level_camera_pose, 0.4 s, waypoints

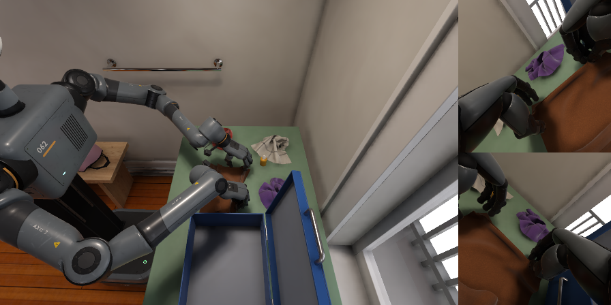R 16 773 423, 3 100 0, 100 -3 7, 0, tips 17 45 120, 24 57 124, 6 55 124, -13 51 121. L 22 773 587, 2 100 0, -98 1 19, 43, tips 17 -17 123, 26 -77 125, 6 -77 124, -15 -76 121. Base. Camera 825, -2 76 65, 100 2 0
R504693356503600500600497507000t500500500i500500500m500500500r500500500 L506693397502600500402501519043t500500500i500500500m500500500r500500500 B500500500

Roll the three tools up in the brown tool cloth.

Rt502514494i499487495m500495498r500501500 L506694396501600500402501520043t500501500i501500500r500499500
